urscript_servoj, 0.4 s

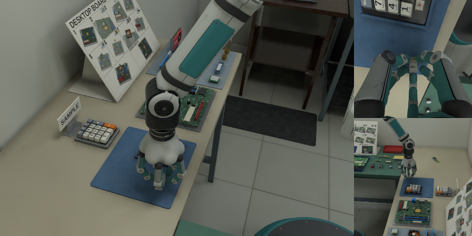R joints -36 54 94 0 32 -112, 515 328 47, 0 0 -100, -84 54 0, 30, tips 0 -22 146, 22 -7 147, 13 18 145, -14 20 147, -19 -6 145. Torso joints 778. Camera 206 845 749, 36 -68 -64, -87 -49 3
servoj([-0.6220, 0.9415, 1.6374, 0.0061, 0.5564, -1.9522])
rq_move(207)
set_thumb([0.000, -0.022, 0.146])
set_index([0.022, -0.007, 0.147])
set_middle([0.013, 0.018, 0.145])
set_ring([-0.014, 0.020, 0.147])
set_little([-0.019, -0.006, 0.145])
set_torso([0.778])

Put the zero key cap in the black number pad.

servoj([-0.5098, 0.8819, 1.7184, 0.0061, 0.5369, -1.9650])
rq_move(233)
set_thumb([0.000, -0.019, 0.145])
set_index([0.018, -0.006, 0.146])
set_middle([0.012, 0.017, 0.145])
set_ring([-0.011, 0.016, 0.145])
set_little([-0.018, -0.006, 0.145])
